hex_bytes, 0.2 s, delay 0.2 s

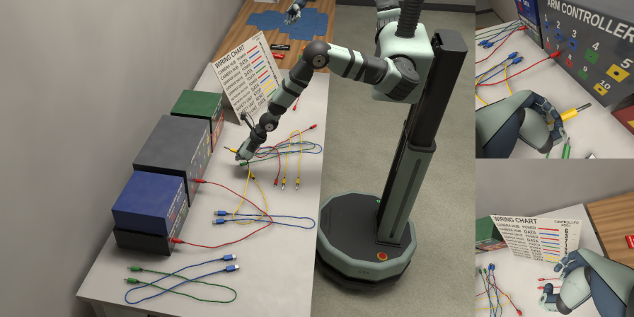R 239 709 1774, -7 53 -84, -56 68 48, 14, tips 14 20 90, 14 58 91, 5 37 62, -8 34 56. L -8 1000 1209, -38 72 58, 35 -47 81, 0, tips 14 -30 91, 16 -44 92, 6 -38 52, -8 -36 47. Base. Camera 1867, -1 65 76, 100 1 0

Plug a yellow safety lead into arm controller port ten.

800800800800800800D248008008008008008008008008008008008008337EF8B283886473AFF0800800800800800800800800800800800800800800800
